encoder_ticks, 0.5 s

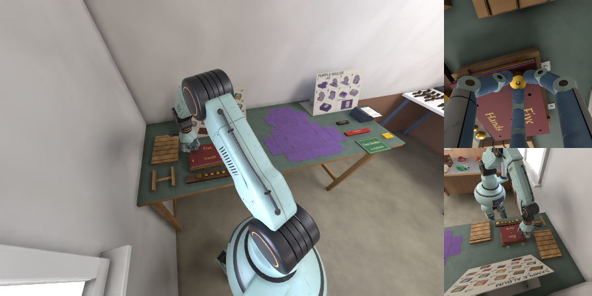R joints 9 45 85 1 45 65, 558 -96 67, -1 0 -100, 26 -97 0, 18, tips 0 -17 145, 15 8 146, -14 9 146. Torso joints 302. Base. Head -43 50. Camera 27 157 731, 47 -45 -76, -69 -73 0
2155,2559,3010,2061,2563,2787,18,0,-17,145,15,8,146,-14,9,146,302,0,0,2048,1554,2612

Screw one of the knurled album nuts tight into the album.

2155,2559,3010,2061,2563,2791,31,0,-25,146,21,13,146,-22,13,147,302,0,0,2048,1556,2612
